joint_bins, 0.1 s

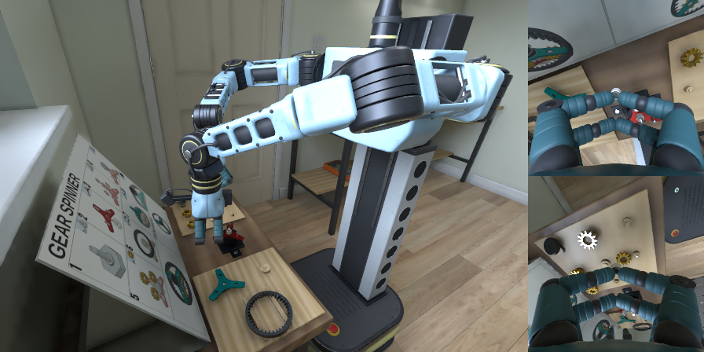R joints 84 50 -102 106 85 -60 -104, 470 -145 60, 9 25 -96, -94 35 0, 2, tips 19 -9 109, 19 10 109, -19 6 107, -19 -6 107. L joints 96 8 -121 68 108 -65 125, 534 39 58, 1 1 -100, -33 -94 -1, 3, tips 19 9 109, 19 -10 110, -19 -6 107, -19 6 108. Torso joints 603. Base. Camera 650 480 449, -44 -77 -46, -88 48 3

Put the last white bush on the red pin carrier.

128 132 129 128 130 127 124 1 128 128 128 128 128 128 128 128 128 128 128 128 131 134 128 144 122 130 109 0 128 128 128 128 128 128 128 128 128 128 128 128 128 128 128 128
